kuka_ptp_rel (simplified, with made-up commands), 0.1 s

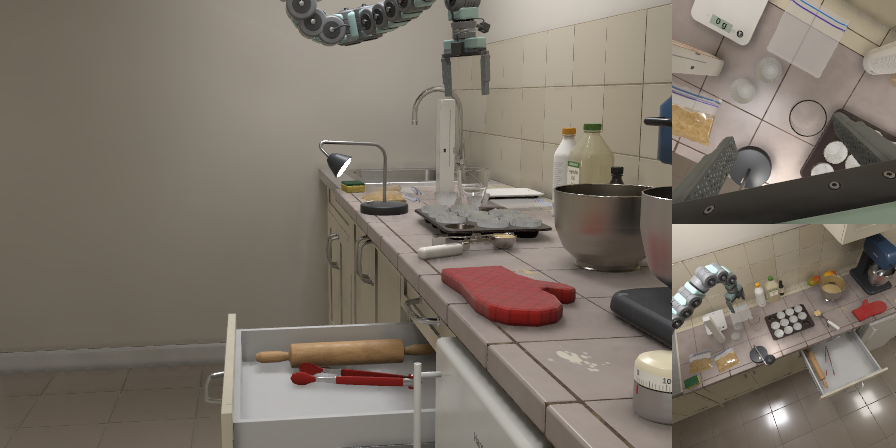R joints 20 34 31 4 -5 -37 73, 369 -576 1245, 7 0 -100, 38 -92 3, 110. Torso joints 549. Base. Camera -894 -2417 1236, 42 89 -16, 91 -42 -1

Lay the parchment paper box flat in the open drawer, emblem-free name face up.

SET_base({forward 21.2, left 5.0, turn_left 0.73})
